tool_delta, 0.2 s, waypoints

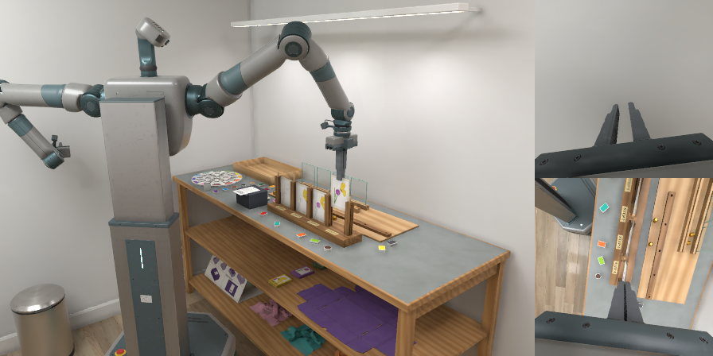R 275 517 1667, -1 100 -1, 80 1 60, 2. L -1056 480 2168, -36 -4 93, 93 1 36, 22. Base. Camera 774, -1 30 96, 100 2 0

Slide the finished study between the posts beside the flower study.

R500500543500500500498 L500500500 B500500500
